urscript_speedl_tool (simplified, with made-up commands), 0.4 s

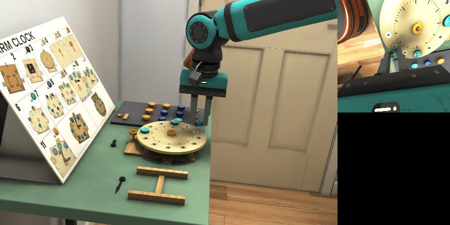R 100 374 853, 0 100 0, -99 0 12, 19. Camera 439, 2 39 92, 100 -6 0

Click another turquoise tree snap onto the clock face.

speedl(in_tool([0.071, -0.006, 0.010, 0.00, 0.00, 0.00]), a=5)
rq_move(255)
